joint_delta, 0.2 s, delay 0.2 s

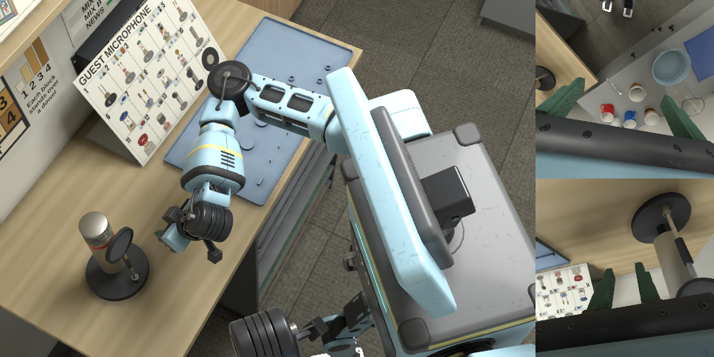R joints 88 49 -90 123 45 -105 115, 453 -285 170, 45 -43 -78, 69 72 0, 30. L joints 120 33 -67 107 -61 115 -96, 336 144 454, 0 0 -100, 0 100 0, 110. Torso joints 510. Base. Camera 388 359 1464, -12 -48 -87, -97 24 1

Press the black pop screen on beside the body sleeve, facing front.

done
